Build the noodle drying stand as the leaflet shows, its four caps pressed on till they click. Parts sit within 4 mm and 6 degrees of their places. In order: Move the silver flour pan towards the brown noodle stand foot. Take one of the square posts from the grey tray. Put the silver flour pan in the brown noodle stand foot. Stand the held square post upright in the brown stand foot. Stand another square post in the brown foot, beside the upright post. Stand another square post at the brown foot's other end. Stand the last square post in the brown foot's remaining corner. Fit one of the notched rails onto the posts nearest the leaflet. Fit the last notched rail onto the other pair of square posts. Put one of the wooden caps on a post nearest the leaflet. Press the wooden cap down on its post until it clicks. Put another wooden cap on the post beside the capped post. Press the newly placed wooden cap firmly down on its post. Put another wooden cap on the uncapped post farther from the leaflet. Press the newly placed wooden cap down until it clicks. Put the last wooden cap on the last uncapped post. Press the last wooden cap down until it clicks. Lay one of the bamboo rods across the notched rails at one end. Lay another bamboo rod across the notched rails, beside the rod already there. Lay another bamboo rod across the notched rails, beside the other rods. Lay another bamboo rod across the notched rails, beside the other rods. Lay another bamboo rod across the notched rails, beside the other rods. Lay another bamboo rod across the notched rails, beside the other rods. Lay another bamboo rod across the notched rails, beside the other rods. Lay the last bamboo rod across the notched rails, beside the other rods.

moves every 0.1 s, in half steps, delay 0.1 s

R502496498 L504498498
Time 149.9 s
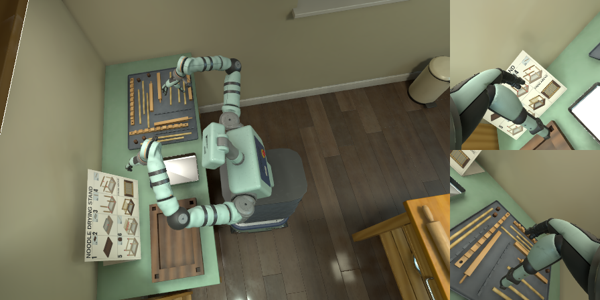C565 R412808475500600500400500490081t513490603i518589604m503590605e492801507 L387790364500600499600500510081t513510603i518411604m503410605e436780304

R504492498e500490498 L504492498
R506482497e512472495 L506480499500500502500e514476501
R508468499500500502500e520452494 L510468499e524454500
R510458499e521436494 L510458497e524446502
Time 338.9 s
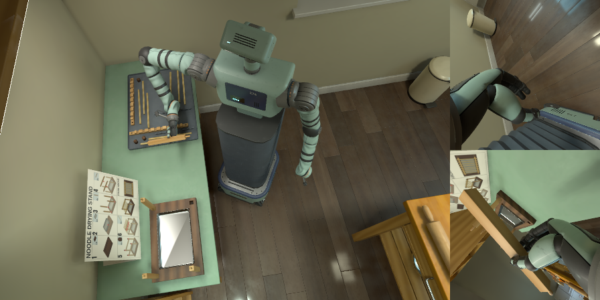C565 R407824411500449414521584451016t514521605i518550606m503549610e388764499 L590936405461591511419472448030t513482604i517439605m503440605e589825423

R522484399498472444500
R524484399502470443500
R528486399511468445500
R532488398515468448500
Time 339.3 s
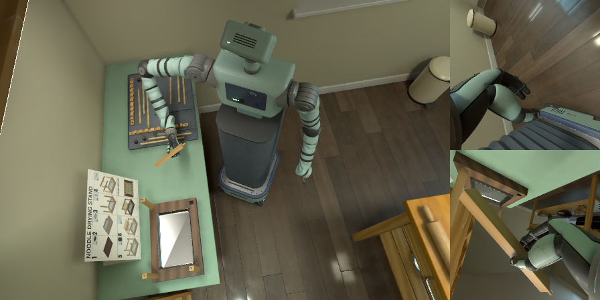C565 R412821389496449414564565459016t514521605i518550606m503549609e385773487 L590936405461591511419472448030t513482604i517439605m503440605e589825423

R536488400519466450500
R538488400525464451500
R538494402530466457500
R539502406534468460500
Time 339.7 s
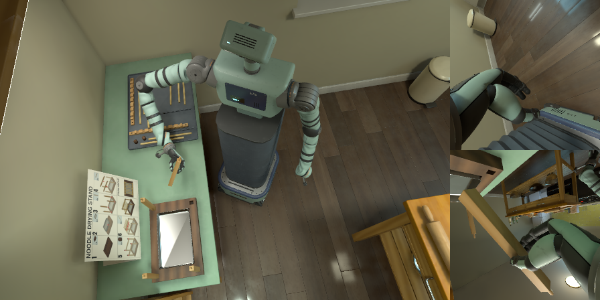C565 R420820366503464407592538488016t514521605i518550606m503549609e383777467 L590936405461591511419472448030t513482604i517439605m503440605e589825423

R540516414537470464500
R536528422537474470500
R530534435534480479500
R523538453527486485500
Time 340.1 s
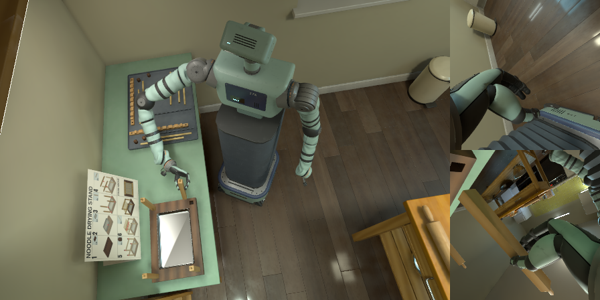C565 R428826347517486402598513515016t514521605i518550606m503549609e386779443 L590937404461591511419472448030t513482604i517439605m503440605e589825423

R514536477515492492500
R506530495506498497500
R502518504
hold
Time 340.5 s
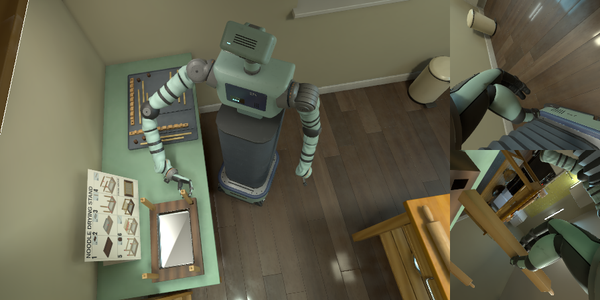C565 R431834343522495403597506522016t514521605i518550606m503549609e392782433 L590937404461591511419472448030t513482604i517439605m503440605e589825423

hold
R500496500
hold
R502500504498500500500
